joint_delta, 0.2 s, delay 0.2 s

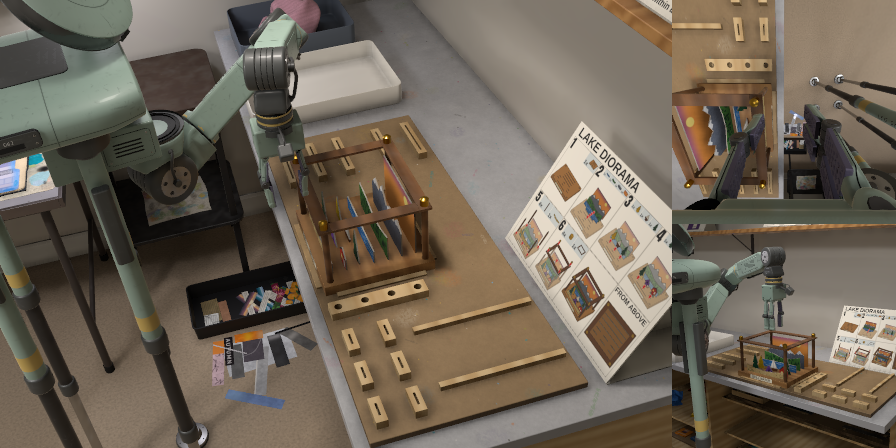R joints -17 118 54 117 48 105 -17, 410 -257 288, 0 0 -100, -99 14 0, 50. Torso joints 617. Base. Camera 117 -1370 1126, 25 73 -63, 92 -39 -9

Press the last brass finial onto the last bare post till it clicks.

done
